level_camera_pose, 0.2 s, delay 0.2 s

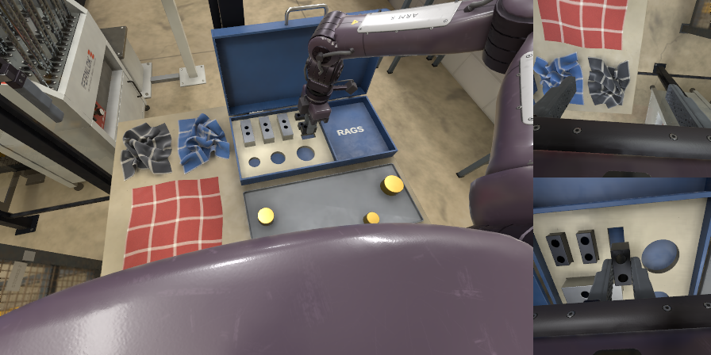R 135 553 460, -1 100 0, 21 0 -98, 20. L -413 282 250, 0 100 0, -98 0 -20, 110. Base. Head -11 63. Camera 637, 0 89 45, 100 0 0
R534638365499600500521500402020 L397570312500600500402500480110 B500500500 E500500

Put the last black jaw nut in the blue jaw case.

R536645367499600500521500402000
